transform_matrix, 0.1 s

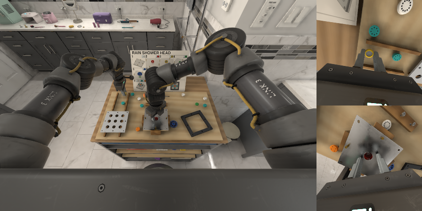R 443 12 86, 1 0 -100, 70 -71 0, 42. L 680 263 39, 0 0 -100, -100 1 0, 25. Base. Head 0 54. Camera 125 0 647, 58 0 -81, 0 -100 0
right matrix: 0.713 0.701 0.006 0.443 0.701 -0.713 0.001 0.012 0.005 0.004 -1.000 0.086; gripper: 0.042
left matrix: -0.007 -1.000 0.004 0.680 -1.000 0.007 0.000 0.263 0.000 -0.004 -1.000 0.039; gripper: 0.025
base: 0.000 0.000 0.000
head: 0.001 0.949

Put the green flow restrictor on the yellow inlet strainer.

right matrix: 0.713 0.702 0.001 0.455 0.702 -0.713 0.000 -0.014 0.001 0.001 -1.000 0.107
left matrix: -0.007 -1.000 0.003 0.652 -1.000 0.007 -0.001 0.236 0.001 -0.003 -1.000 0.061; gripper: 0.020
